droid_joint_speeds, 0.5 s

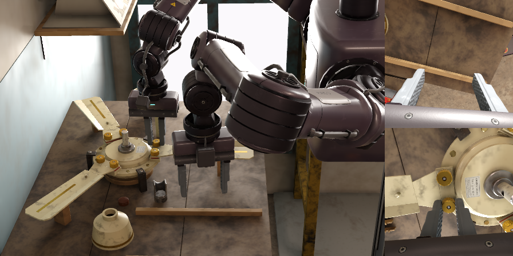R joints 119 27 -123 104 -65 20 -103, 473 -115 78, 0 0 -100, 100 -5 0, 18. L joints 127 50 -110 135 -79 22 -86, 347 170 143, 0 -1 -100, -98 -18 0, 67. Torso joints 641. Base. Camera 290 1168 861, 6 -86 -50, -100 -6 -3

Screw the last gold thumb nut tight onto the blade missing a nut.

[-0.18, 0.07, 0.24, -0.04, -0.21, -0.12, 1.87, 0.91, 0.00, 0.00, 0.00, 0.00, 0.00, 0.00, 0.00, 0.39, -0.001, 0.000, 0.000, 0.000]
